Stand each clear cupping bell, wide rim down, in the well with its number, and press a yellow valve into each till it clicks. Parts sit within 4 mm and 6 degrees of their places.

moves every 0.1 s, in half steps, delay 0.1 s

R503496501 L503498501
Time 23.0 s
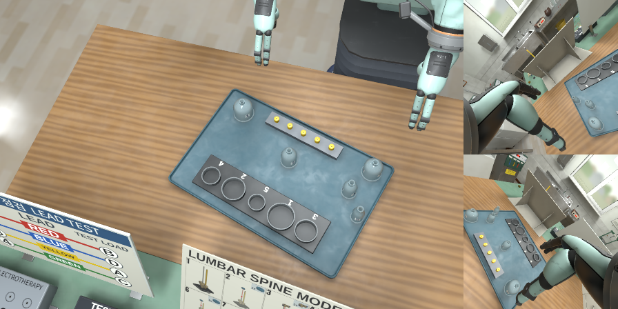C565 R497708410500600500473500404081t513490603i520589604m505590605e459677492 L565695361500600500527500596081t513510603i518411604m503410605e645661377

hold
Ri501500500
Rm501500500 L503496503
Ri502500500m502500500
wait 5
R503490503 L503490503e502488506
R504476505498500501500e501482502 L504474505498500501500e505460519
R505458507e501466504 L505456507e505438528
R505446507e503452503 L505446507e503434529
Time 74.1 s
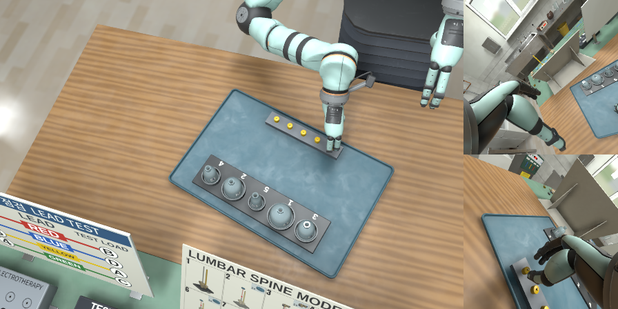C565 R533763376500600500481500402022t513522605i520557605m505557606e489736453 L565675361500600500527500596081t513510603i518411604m503410605e646631388

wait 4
R499498503
hold
hold
R503498501
R503512501
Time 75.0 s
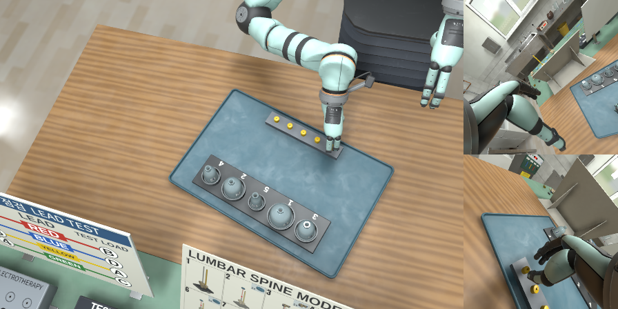C565 R533763376500600500482500402022t513522605i520557605m505557606e488736454 L565675361500600500527500596081t513510603i518411604m503410605e646631388

R501528502e497500503
R501530502
R501524502t500504500i500497500m500497500
R501516502t500506500i500495500m500494500
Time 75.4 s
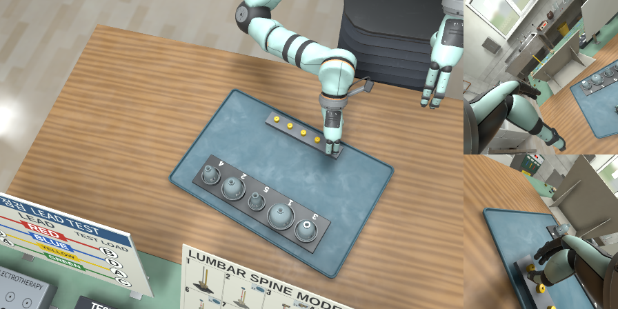C565 R533768376500600500481500402022t513522605i520557605m505557606e488736454 L565675361500600500527500596081t513510603i518411604m503410605e646631388

Ri500495500
R503498501t500505500i500495500m500494500
Rt500505500i500495500m500494500
Rt500505500i500495500m500494500
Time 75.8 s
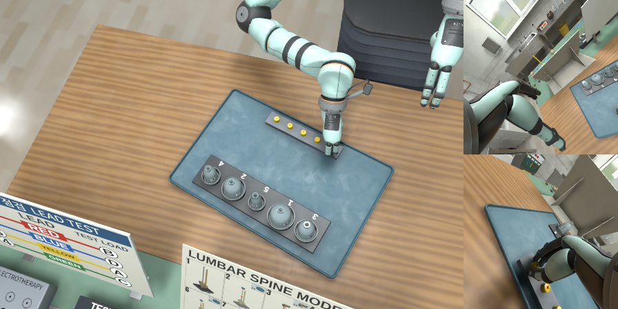C565 R533771376500600500482500402010t513528605i520551605m505550606e488736455 L565675361500600500527500596081t513510603i518411604m503410605e646631388

Rt500502499i500499500m500498499
R501498502t500508497i499497498m500497497
Rt501513495i498495498m500495497
R501494502t501515495i498494498m500493497
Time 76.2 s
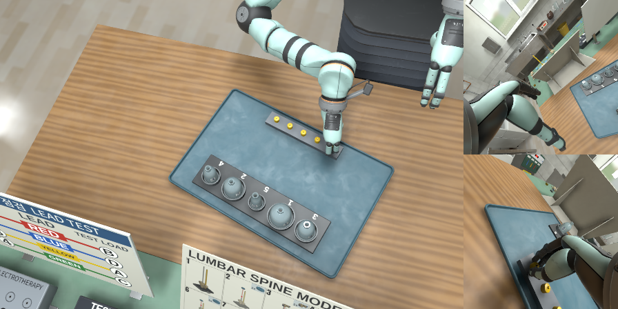C565 R533771376500600500482500402008t513529605i520549606m505548606e489736455 L565675361500600500527500596081t513510603i518411604m503410605e646631388

R500474500
R498450494i499493497
R493428477m499493496
R486418458
